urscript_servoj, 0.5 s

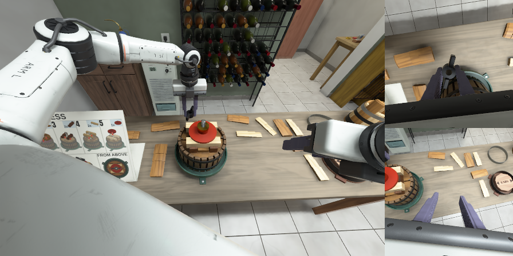R joints 86 44 -68 139 -109 101 80, 412 -135 291, 53 8 -85, 14 -99 0, 56. L joints 98 34 -113 75 -79 74 65, 560 242 129, 1 0 -100, 47 -88 0, 33. Torso joints 391. Base. Camera 140 33 576, 58 27 -76, 43 -91 0
servoj([1.5069, 0.7740, -1.1790, 2.4182, -1.9070, 1.7635, 1.3930]) # right
rq_move(143) # right
servoj([1.7112, 0.5999, -1.9711, 1.3009, -1.3740, 1.2915, 1.1419]) # left
rq_move(189) # left
set_torso([0.391])
set_base([0.000, 0.000, 0.0000])

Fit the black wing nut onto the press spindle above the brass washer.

servoj([1.5060, 0.7742, -1.1800, 2.4193, -1.9088, 1.7634, 1.3939]) # right
servoj([1.9128, 0.6307, -1.9008, 1.4716, -1.2883, 1.4750, 0.9510]) # left
rq_move(209) # left
